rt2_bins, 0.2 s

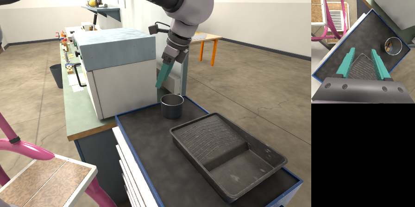R 504 410 293, -36 9 -93, 13 99 5, 46. Camera 660 -110 540, -28 80 -53, 95 31 -3

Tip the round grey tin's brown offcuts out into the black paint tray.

0 126 161 109 129 137 124 108
